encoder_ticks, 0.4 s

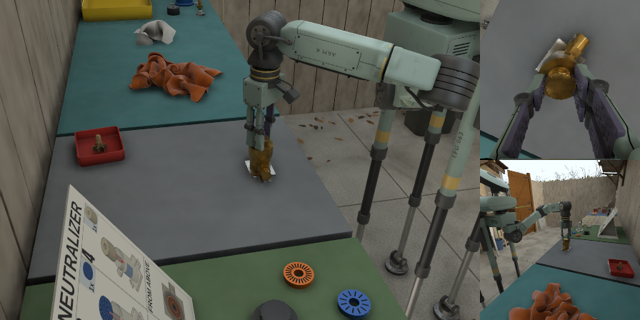R joints -62 115 74 108 61 96 -164, 657 13 940, 0 0 -100, 92 39 1, 34. Torso joints 549. Base. Camera 1134 805 1484, -39 -74 -55, -89 46 2
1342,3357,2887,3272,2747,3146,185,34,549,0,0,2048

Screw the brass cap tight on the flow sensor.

1367,3280,2836,3276,2799,3216,631,0,548,0,0,2048
